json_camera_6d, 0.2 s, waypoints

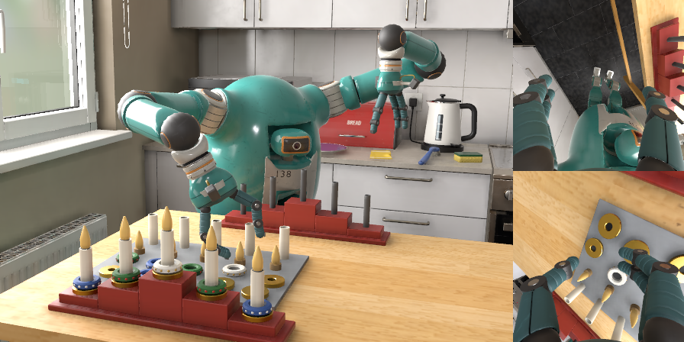R -29 132 1190, 47 87 14, -87 49 -8, 57, tips 0 -38 145, 12 37 146, -12 37 146. L 359 -124 1714, 0 98 19, -66 14 -74, 126, tips 0 75 145, 12 -74 147, -12 -74 147. Base. Camera 467, 1 -98 -20
{"right": {"position": [-0.029, 0.132, 1.190], "rotation": [0.141, 0.084, -0.987, -0.869, 0.487, -0.083], "gripper": 0.057, "thumb": [0.000, -0.038, 0.145], "index": [0.012, 0.037, 0.146], "middle": [-0.012, 0.037, 0.146]}, "left": {"position": [0.359, -0.124, 1.714], "rotation": [0.749, 0.130, -0.649, -0.662, 0.139, -0.736], "gripper": 0.126, "thumb": [0.000, 0.075, 0.145], "index": [0.012, -0.074, 0.147], "middle": [-0.012, -0.074, 0.147]}, "base": [0.000, 0.000, 0.000]}

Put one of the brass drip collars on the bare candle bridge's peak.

{"right": {"position": [-0.041, 0.130, 1.190], "rotation": [0.310, 0.096, -0.946, -0.904, 0.338, -0.262], "gripper": 0.057, "thumb": [0.000, -0.038, 0.145], "index": [0.012, 0.037, 0.146], "middle": [-0.012, 0.037, 0.146]}, "left": {"position": [0.359, -0.125, 1.714], "rotation": [0.749, 0.128, -0.650, -0.662, 0.138, -0.736], "gripper": 0.126, "thumb": [0.000, 0.075, 0.145], "index": [0.012, -0.074, 0.147], "middle": [-0.012, -0.074, 0.147]}, "base": [0.000, 0.000, 0.000]}
